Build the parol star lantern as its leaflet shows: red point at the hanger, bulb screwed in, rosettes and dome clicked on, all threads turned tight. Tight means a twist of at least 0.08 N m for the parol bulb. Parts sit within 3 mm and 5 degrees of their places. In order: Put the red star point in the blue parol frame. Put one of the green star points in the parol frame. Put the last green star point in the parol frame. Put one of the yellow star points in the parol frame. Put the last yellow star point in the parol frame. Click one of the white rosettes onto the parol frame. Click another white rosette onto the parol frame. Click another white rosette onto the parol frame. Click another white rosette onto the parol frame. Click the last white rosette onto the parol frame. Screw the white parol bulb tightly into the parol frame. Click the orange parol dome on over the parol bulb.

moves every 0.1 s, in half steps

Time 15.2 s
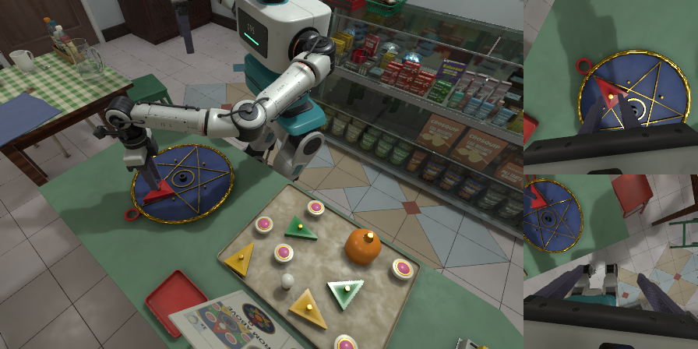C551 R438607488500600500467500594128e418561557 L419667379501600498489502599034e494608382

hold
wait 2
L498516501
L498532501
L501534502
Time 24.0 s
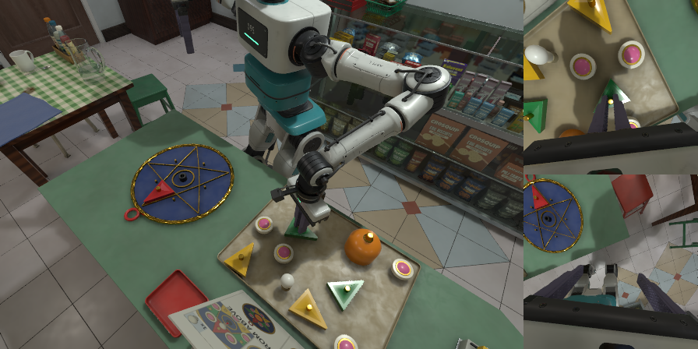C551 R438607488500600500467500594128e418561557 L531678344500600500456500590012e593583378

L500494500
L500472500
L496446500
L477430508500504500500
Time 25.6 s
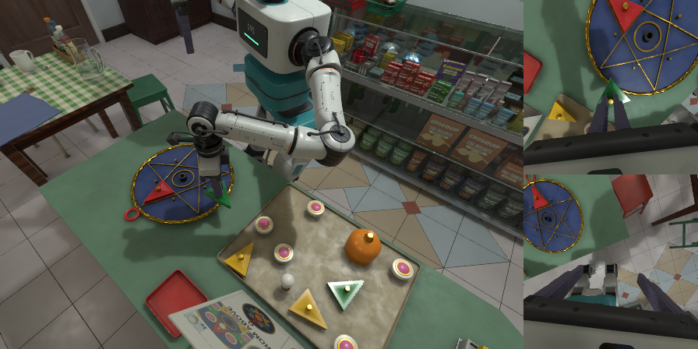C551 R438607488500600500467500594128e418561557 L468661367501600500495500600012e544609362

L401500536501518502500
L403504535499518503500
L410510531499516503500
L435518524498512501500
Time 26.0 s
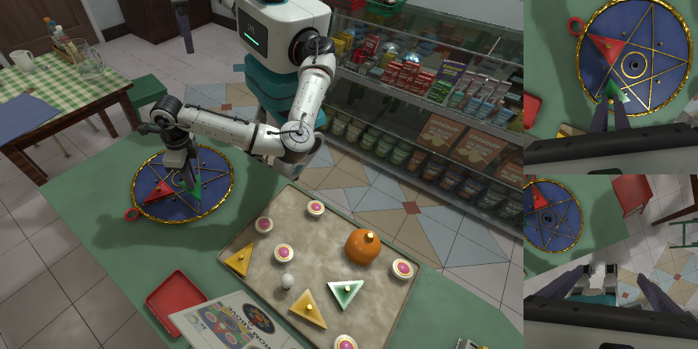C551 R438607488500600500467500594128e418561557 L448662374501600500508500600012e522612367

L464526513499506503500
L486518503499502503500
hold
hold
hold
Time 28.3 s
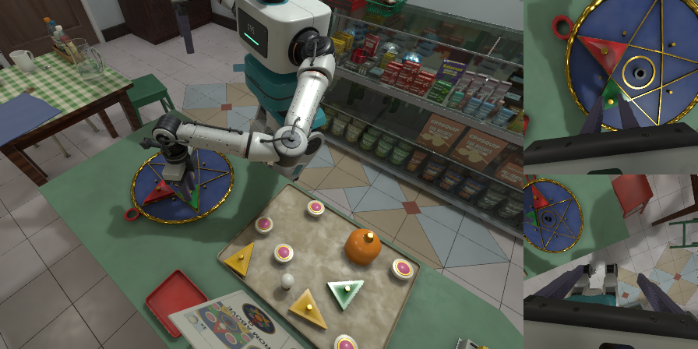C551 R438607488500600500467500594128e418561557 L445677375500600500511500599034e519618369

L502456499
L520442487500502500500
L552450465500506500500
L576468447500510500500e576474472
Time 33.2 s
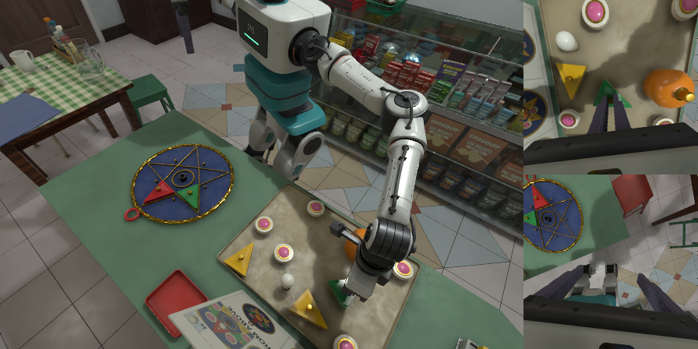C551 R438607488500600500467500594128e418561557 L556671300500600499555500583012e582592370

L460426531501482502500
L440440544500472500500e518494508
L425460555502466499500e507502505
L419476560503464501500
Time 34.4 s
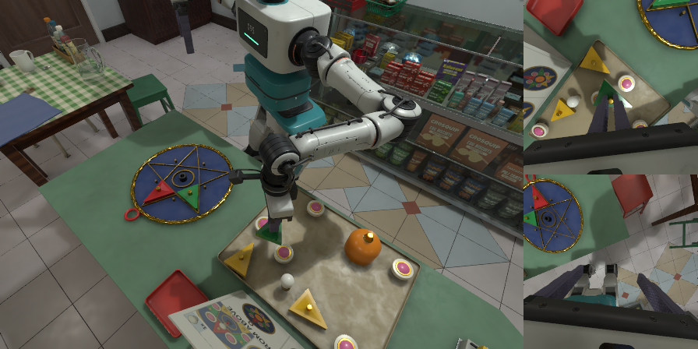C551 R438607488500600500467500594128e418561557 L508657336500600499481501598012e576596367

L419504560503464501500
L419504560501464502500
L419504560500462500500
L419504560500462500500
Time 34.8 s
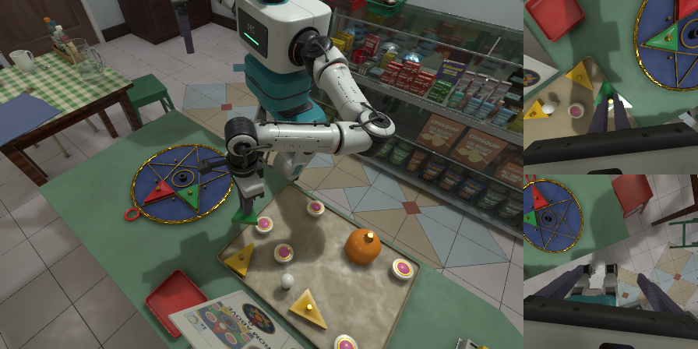C551 R438607488500600500467500594128e418561557 L490657350500600500455500589012e562603363

L419504560501462502500e429520491
L421504559501464502500
L421504559501464502500
L419506560500462500500
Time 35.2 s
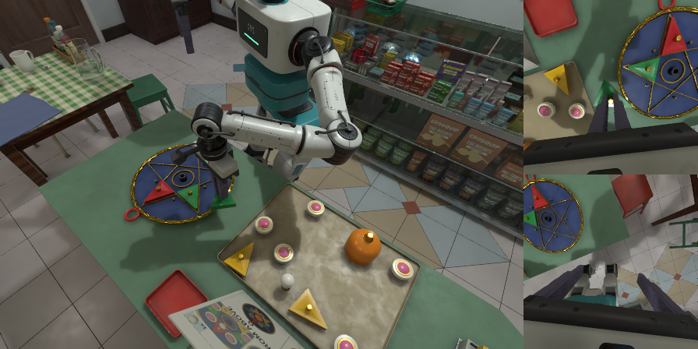C551 R438607488500600500467500594128e418561557 L472658363500600500431500573012e545608362

L419504560500462500500
L419504560501462502500e418506513
L421504559501464502500e422496515
L421504559498464501500e417498523
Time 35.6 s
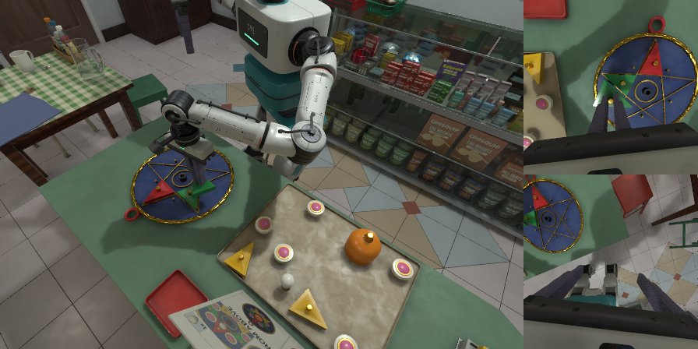C551 R438607488500600500467500594128e418561557 L454659376500600500413500550012e526610365

L419504560498462501500e414502531
L419504560501462502500
L418502558501464502500
L418504558499464503500
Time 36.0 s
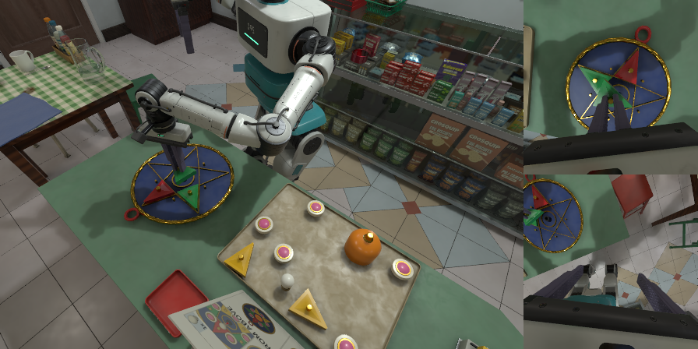C551 R438607488500600500467500594128e418561557 L436660390501600501403501523012e506610373

L419506560499464503500
L422506558499464503500
L427510554499466503500
L448518538499476503500
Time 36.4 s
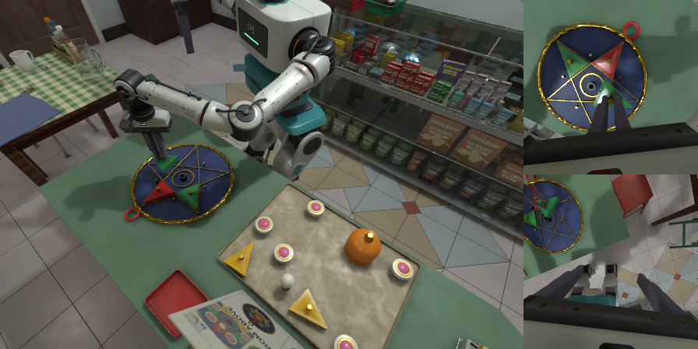C551 R438607488500600500467500594128e418561557 L418662402500600500400500496012e490610387

L470524521501488502500
L488518507501494502500
hold
hold
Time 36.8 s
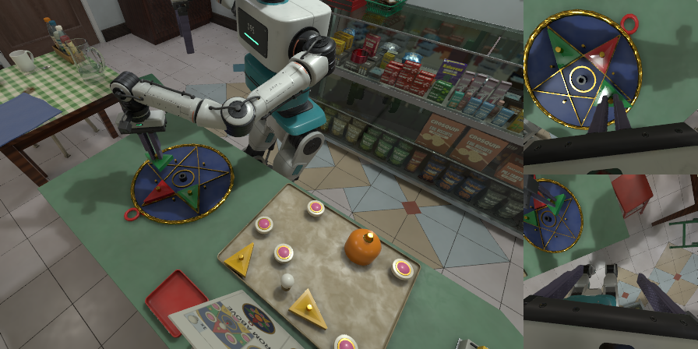C551 R438607488500600500467500594128e418561557 L414665405500600500401500489012e487611390

L500500500
L500504500
L500520500
L500536500
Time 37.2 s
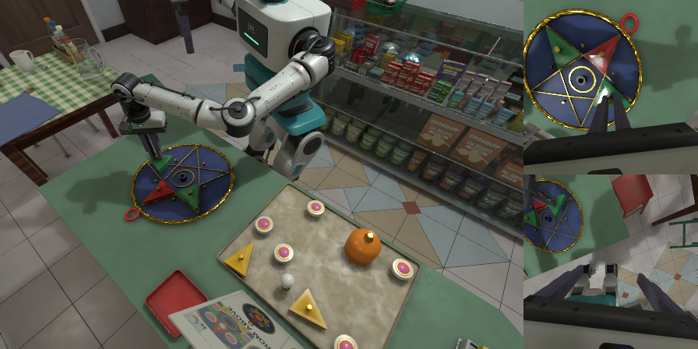C551 R438607488500600500467500594128e418561557 L414667405500600500401500490012e487612390

L500538500e500510500
L500534500
L500524500
L500518500
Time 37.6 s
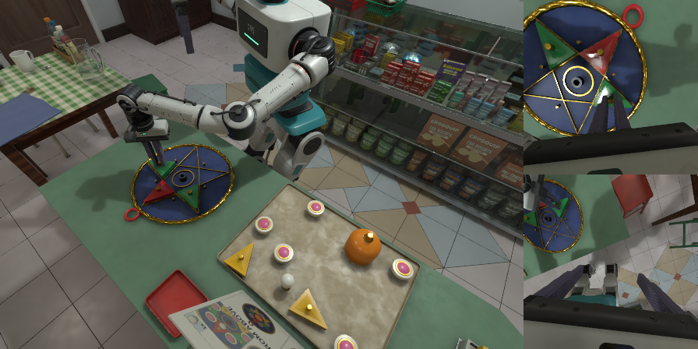C551 R438607488500600500467500594128e418561557 L414675405500600500401500490012e488615390

L499512498
L500510500
hold
hold
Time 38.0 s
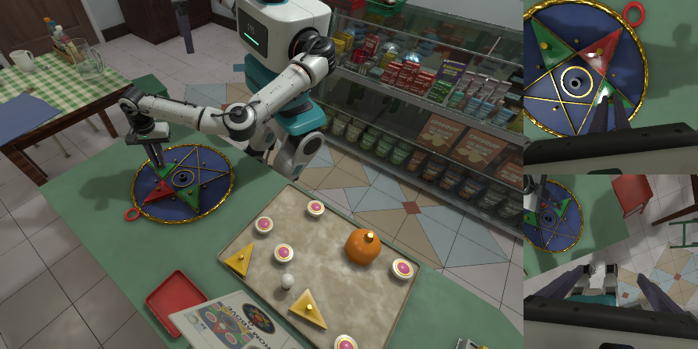C551 R438607488500600500467500594128e418561557 L414676405500600500401500490012e488616391

L500502500499500498517
hold
hold
hold
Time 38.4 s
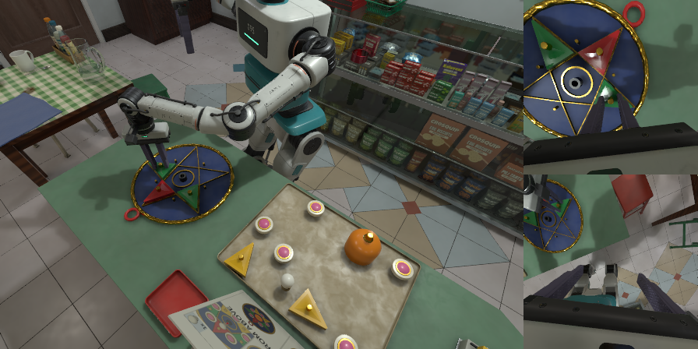C551 R438607488500600500467500594128e418561557 L414677405500600500401500490029e488616391

hold
hold
L500494500500502500505
L500474500
L504452495
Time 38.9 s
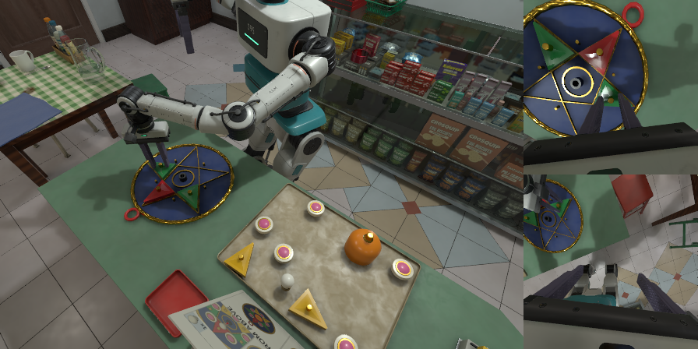C551 R438607488500600500467500594128e418561557 L414674405500600500400500490034e487615391

L522448474500508500500
L544460451500518500500
L558478434500522500500
L564494429502526499500
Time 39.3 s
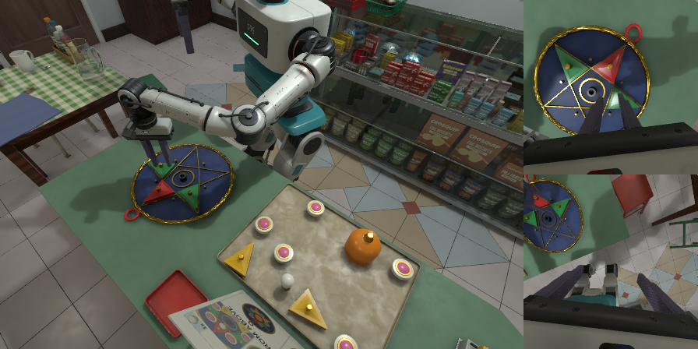C551 R438607488500600500467500594128e418561557 L423666396499600499400499502034e495612382

L566500425502528499500e569496447
L568502424500526500500
L568500424499526498500
L566502425501528497500
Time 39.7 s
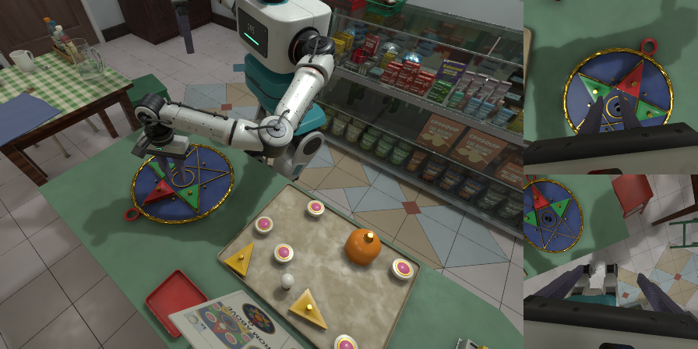C551 R438607488500600500467500594128e418561557 L438666379499600500403499522034e512612371

L566502425501526497500
L566502425500526500500
L565500423500526500500
L566500425499526498500
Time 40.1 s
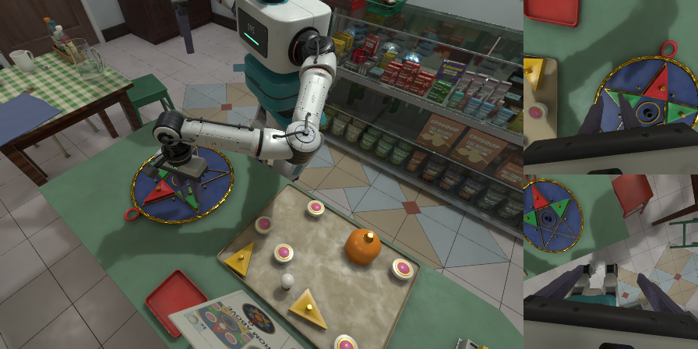C551 R438607488500600500467500594128e418561557 L452666362499600500409499542034e527611365

L566502425499528498500e558484485
L566500425500528500500e561482487
L566500425500526500500e554486491
L566500425499526498500e550488496
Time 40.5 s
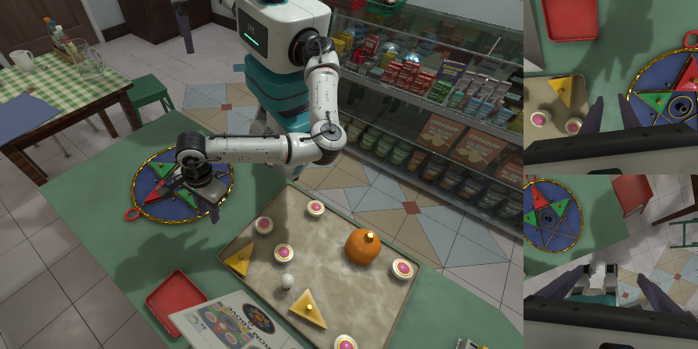C551 R438607488500600500467500594128e418561557 L467666345499600500420499560034e540608362

L565502423499528498500
L566502425500528500500
L566506428500526500500
L559510433499522498500
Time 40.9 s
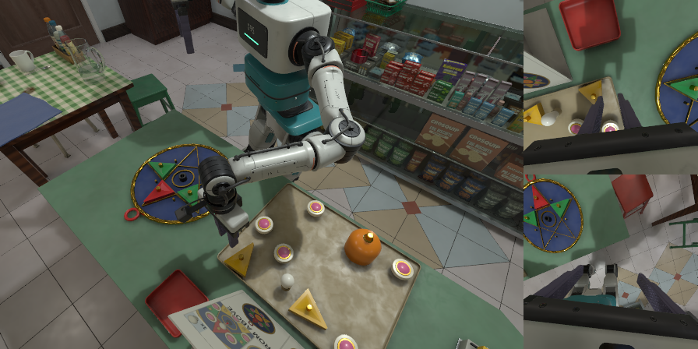C551 R438607488500600500467500594128e418561557 L482667329500600501434499575034e549605362

L540518453497516499500
L521522475498510501500
L509514488
hold
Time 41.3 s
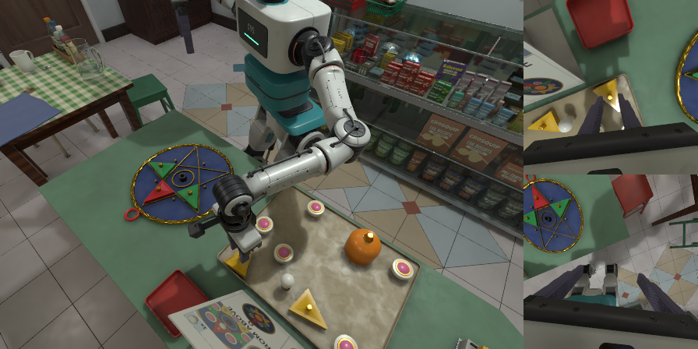C551 R438607488500600500467500594128e418561557 L488670322499600500441499581034e552606362

L500500500499500498500
hold
L498502501
L500516500
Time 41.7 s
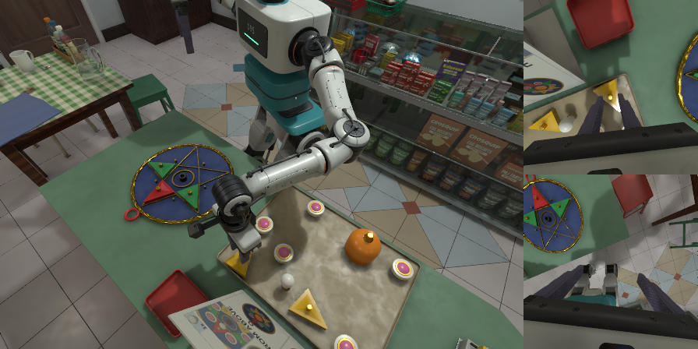C551 R438607488500600500467500594128e418561557 L488671322500600500441500581034e551606362

L502528499
L502528499
L502524499
L500516500
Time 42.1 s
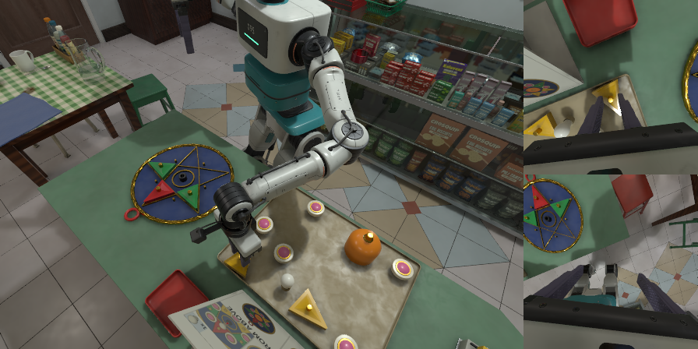C551 R438607488500600500467500594128e418561557 L489676322500600500441500581034e551608362

L500508500
hold
hold
L500500500500500500466
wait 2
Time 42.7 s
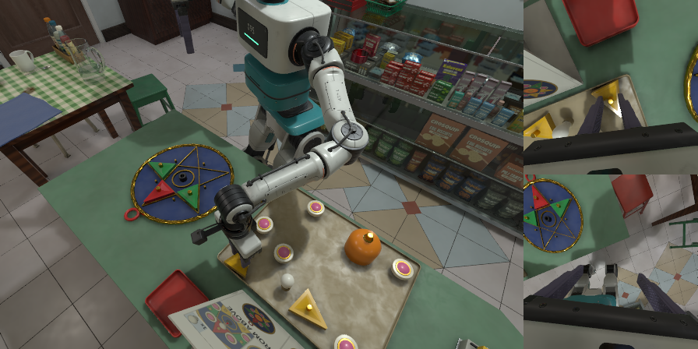C551 R438607488500600500467500594128e418561557 L489677322500600500441500581034e551608362

hold
hold
hold
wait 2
L500496500
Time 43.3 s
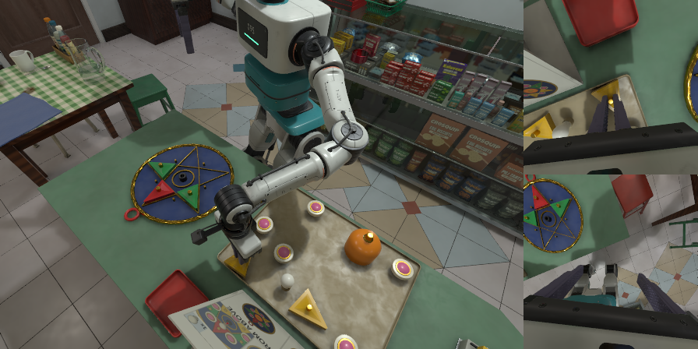C551 R438607488500600500467500594128e418561557 L488677322500600500441500581012e551608362

L500474500
L499450503
L493432517500504500500
L485430535500512500500
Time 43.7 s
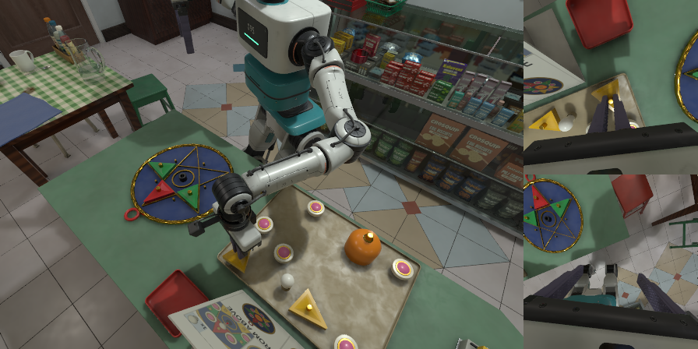C551 R438607488500600500467500594128e418561557 L488668323500600500442500581012e552605362

L473450560500518500500e504482498
L467476582502524499500
L463494591502528499500
L462500594503528501500
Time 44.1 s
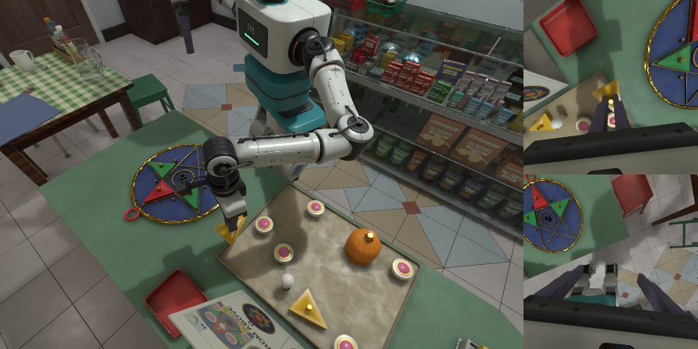C551 R438607488500600500467500594128e418561557 L481661340500600499457501590012e552603362

L462500594502528499500
L462500594502528499500
L461500592503528501500
L463500591503528501500
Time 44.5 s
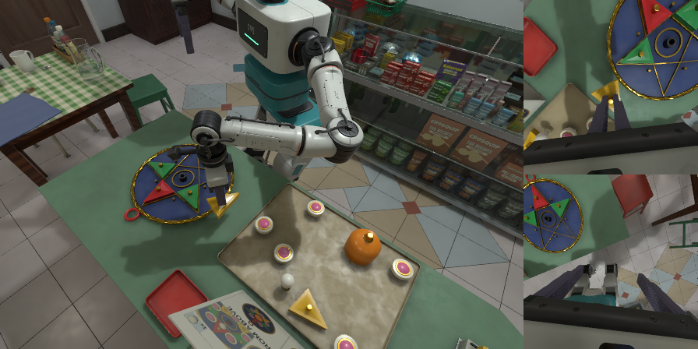C551 R438607488500600500467500594128e418561557 L472661360500600500478500597012e547606362

L463500591502528499500
L461500592500528500500
L461500592500528500500e448506505
L463502591502526499500
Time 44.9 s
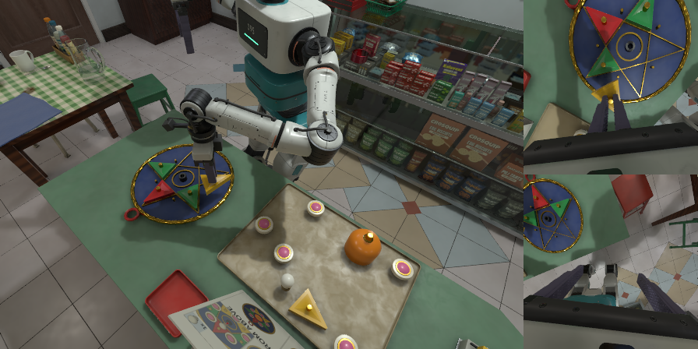C551 R438607488500600500467500594128e418561557 L464661381500600499499501600012e535608363

L464504588503526501500
L466510580501524502500
L478518555500516500500
L489524531500510500500
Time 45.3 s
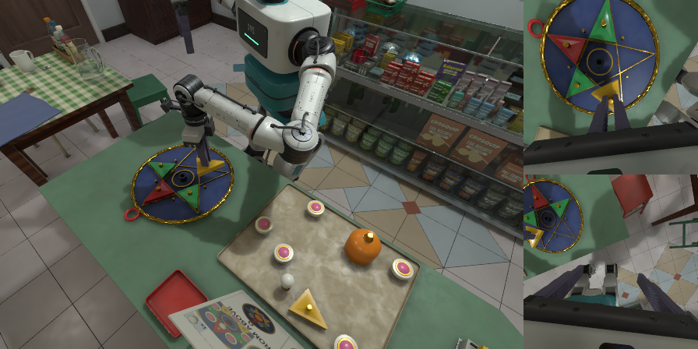C551 R438607488500600500467500594128e418561557 L457663397501600499516501599012e523611366

L495516512
L497506504
hold
hold
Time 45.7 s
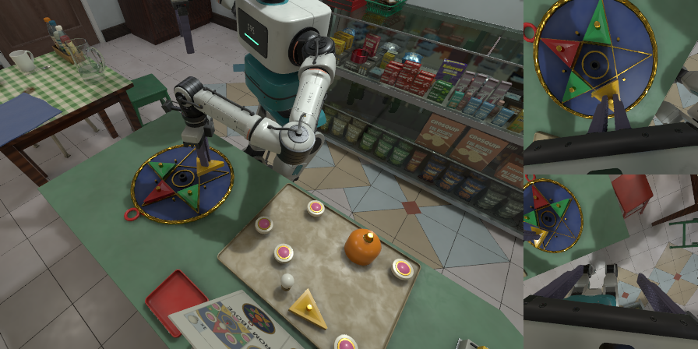C551 R438607488500600500467500594128e418561557 L456665399500600500518500598012e523612367

L502520499
L502538499
L499540498
L500532500
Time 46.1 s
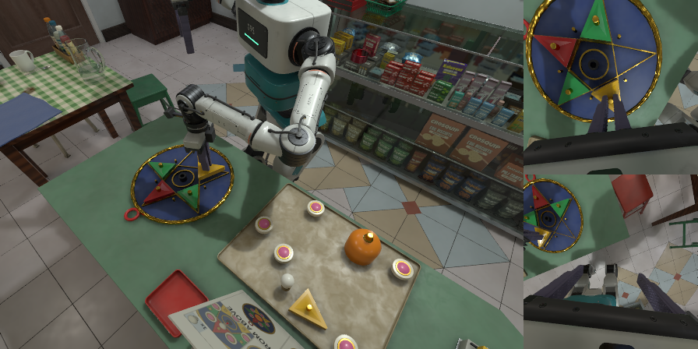C551 R438607488500600500467500594128e418561557 L457672399500600500518500598012e523615367

L500524500
L500516500
L500512500
L500510500
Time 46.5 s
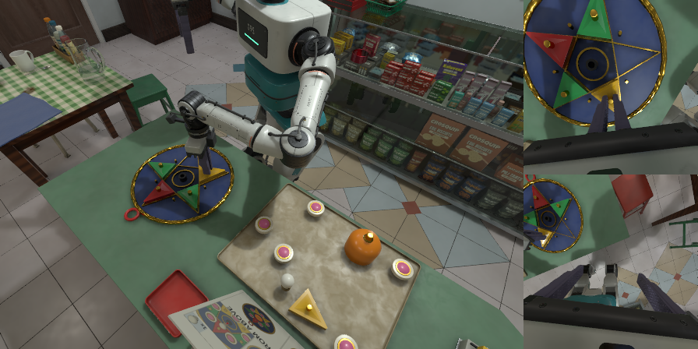C551 R438607488500600500467500594128e418561557 L457676399500600500518500598012e524616367

L500506500
hold
hold
L500502500500500500518
hold
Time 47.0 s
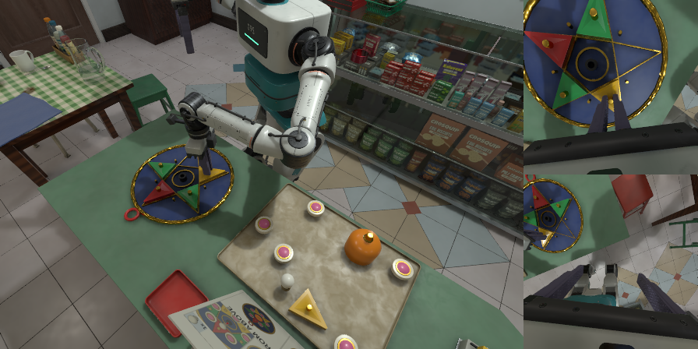C551 R438607488500600500467500594128e418561557 L457676399500600500518500598013e524617367

hold
hold
hold
hold
L500484500500500500504
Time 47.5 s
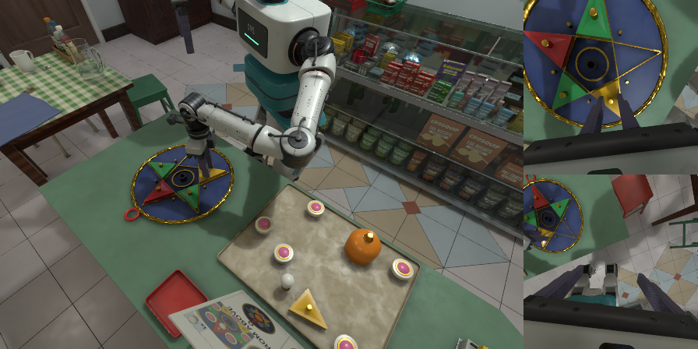C551 R438607488500600500467500594128e418561557 L457676399500600500518500598034e524617367

L502458499
L514444479500502500500
L534450450500508496500
L551466427501512493500
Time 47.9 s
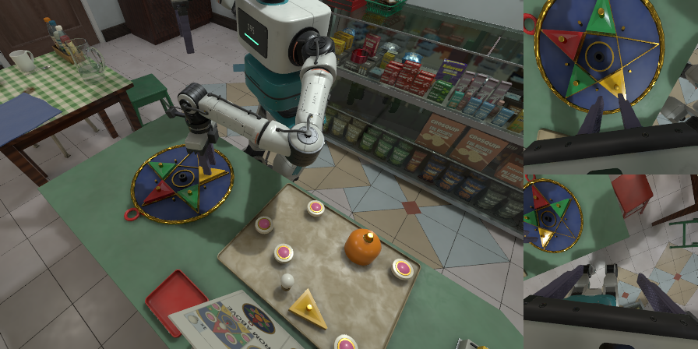C551 R438607488500600500467500594128e418561557 L462666391502600500522500598034e528612365

L559484416499512494500e566470483
L563494411499514494500
L563496411498514492500
L561496412496514493500
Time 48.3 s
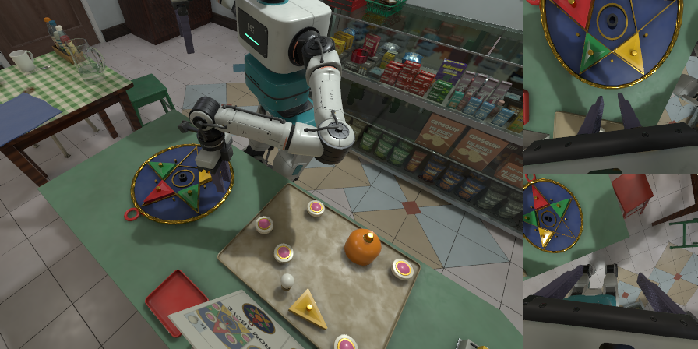C551 R438607488500600500467500594128e418561557 L476664372507600498532500595034e543607362

L560496410496514493500
L562496409496514493500
L562494409496514493500
L562494409496514493500
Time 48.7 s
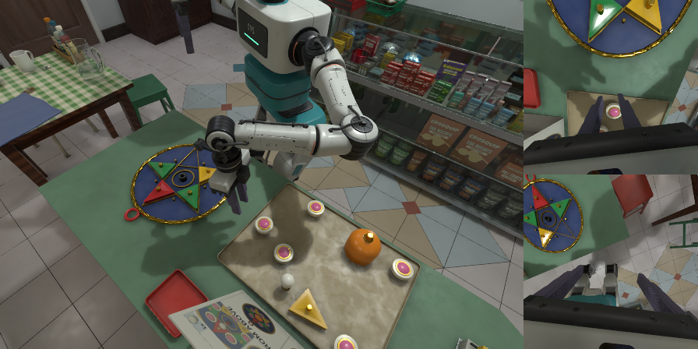C551 R438607488500600500467500594128e418561557 L489663352511599495542500591034e555603362

L562496409496514493500
L560496410497514495500
L560496410495514496500
L560496410494514494500
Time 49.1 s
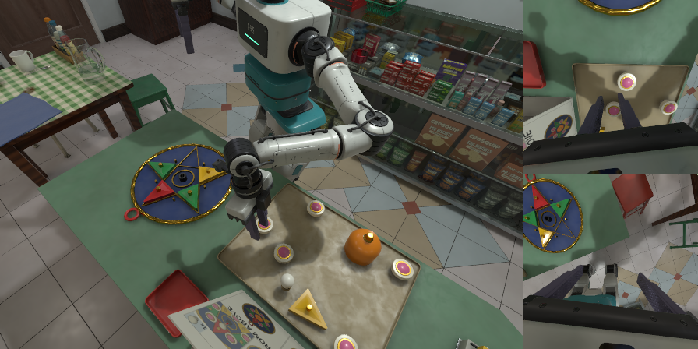C551 R438607488500600500467500594128e418561557 L503662332514599492552500586034e563601363

L560494410494514494500
L560496410494514494500
L562498409494514494500
L559498408494514494500
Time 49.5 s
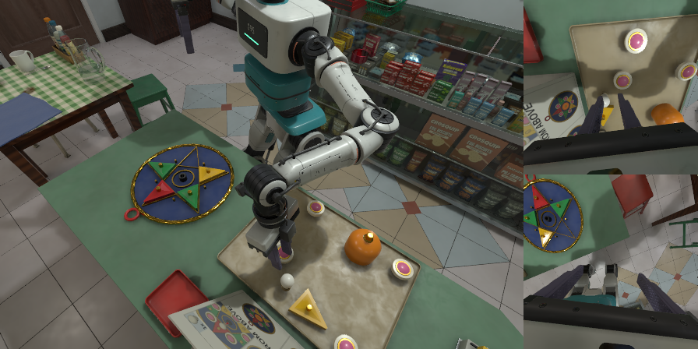C551 R438607488500600500467500594128e418561557 L517661312518598488560499580034e566600364

L559500408493514495500
L557508412493514495500
L554522416495512496500e484500495
L540534435495510496500
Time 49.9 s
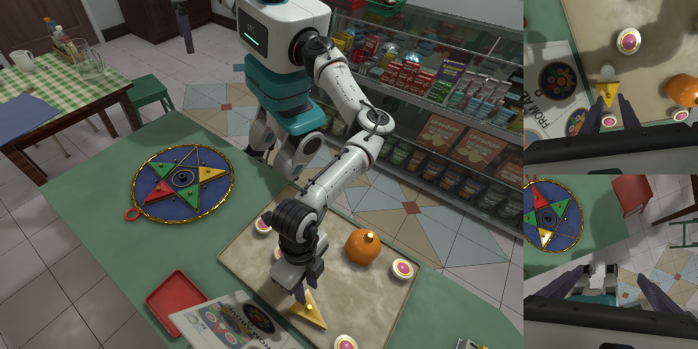C551 R438607488500600500467500594128e418561557 L530664293520597483567499574034e564600363

L520540462495506498500
L508534485
hold
hold
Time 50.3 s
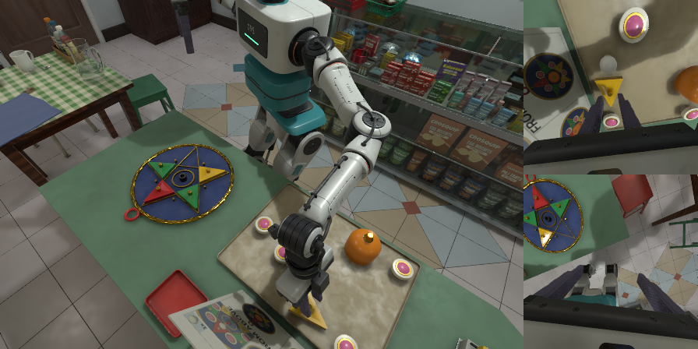C551 R438607488500600500467500594128e418561557 L532670290520596481569500572034e562601363

hold
hold
L497516499
L497530499
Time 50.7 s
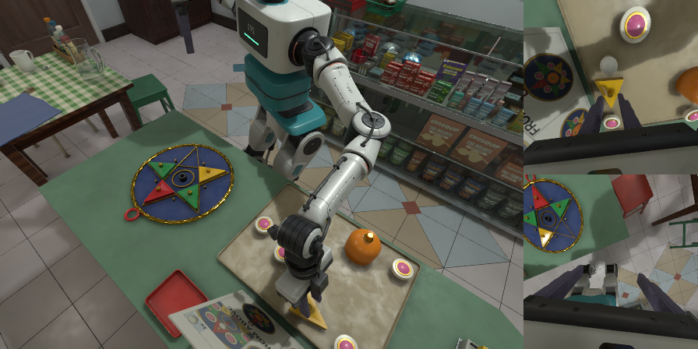C551 R438607488500600500467500594128e418561557 L532672290520596481569500572034e562602363

L497530499
L497524499
L498516501
L500508500
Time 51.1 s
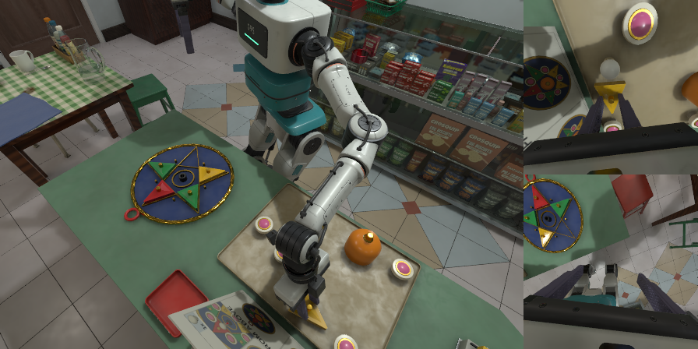C551 R438607488500600500467500594128e418561557 L531677289520596481569500572034e561603363

L500502500
hold
L500500500500500500466
hold
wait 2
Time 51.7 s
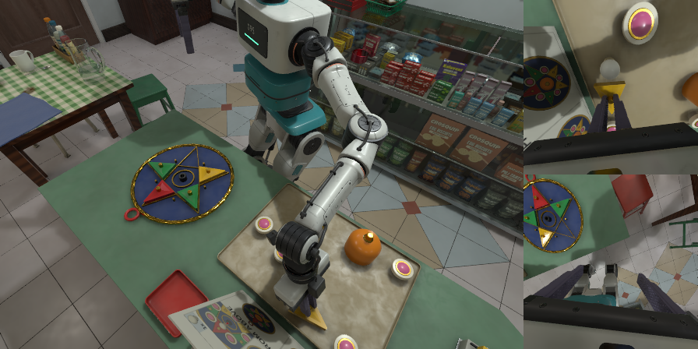C551 R438607488500600500467500594128e418561557 L531677289520596481569500572013e561603363

hold
hold
L500496500
L500472500
L498446501
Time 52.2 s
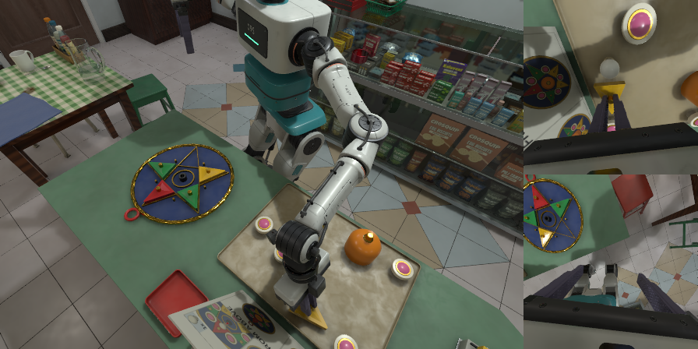C551 R438607488500600500467500594128e418561557 L531674289520596481569500572012e562603363

L495424507500498500500
L489416517501492497500
L475432538502480499500
L461456558500472500500
